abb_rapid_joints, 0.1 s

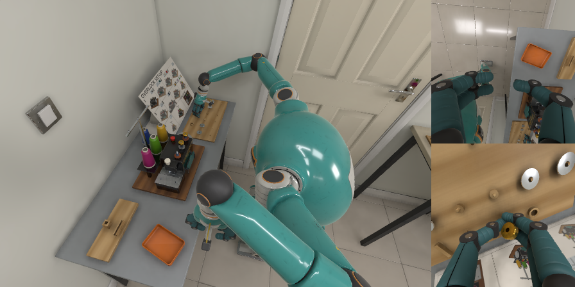R joints 95 84 -77 97 97 -63 -42, 555 -323 38, 13 16 -98, 23 96 19, 0, tips 0 -3 144, 12 6 146, -12 5 145. L joints 104 145 -47 130 -47 102 27, 233 412 313, 1 0 -100, 100 8 1, 30, tips 0 24 129, 12 -23 131, -12 -23 131. Torso joints 369. Base. Camera 179 618 918, 17 -64 -75, -95 -30 4
T_ROB_R: MoveAbsJ [95.1,84.2,-77.4,97.1,97.0,-62.8,-42.2], vmax, fine, tool0;
T_ROB_R: g_MoveTo 0.0;
T_ROB_R: Set_thumb [0.0,-3.2,143.6];
T_ROB_R: Set_index [11.5,5.7,145.5];
T_ROB_R: Set_middle [-11.5,5.2,145.4];
T_ROB_L: MoveAbsJ [103.6,144.9,-47.4,130.1,-47.3,102.5,26.6], vmax, fine, tool0;
T_ROB_L: g_MoveTo 29.8;
T_ROB_L: Set_thumb [0.0,24.3,129.5];
T_ROB_L: Set_index [11.5,-22.6,130.8];
T_ROB_L: Set_middle [-11.5,-22.6,130.8];
Set_torso [369.1];
Set_base [0.0,0.0,0.0];

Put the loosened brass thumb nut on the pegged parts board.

T_ROB_R: MoveAbsJ [92.0,86.6,-76.1,98.4,99.3,-56.8,-45.1], vmax, fine, tool0;
T_ROB_R: g_MoveTo 0.4;
T_ROB_R: Set_thumb [0.0,0.3,142.2];
T_ROB_R: Set_index [11.5,1.6,143.4];
T_ROB_R: Set_middle [-11.5,0.2,143.4];
T_ROB_L: g_MoveTo 29.6;
T_ROB_L: Set_thumb [0.0,24.1,129.4];
T_ROB_L: Set_index [11.5,-22.5,130.9];
T_ROB_L: Set_middle [-11.5,-22.5,130.9];
